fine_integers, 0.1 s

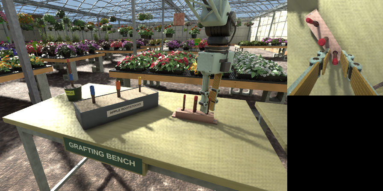R 1028 -386 875, 0 0 -100, 78 -63 0, 34. Camera 335 -364 1173, 86 37 -36, 39 -92 -2
102763,-38593,87459,-28324,-13492,-16,3420

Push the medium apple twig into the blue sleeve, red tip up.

102756,-38590,87393,-28324,-13494,-18,19
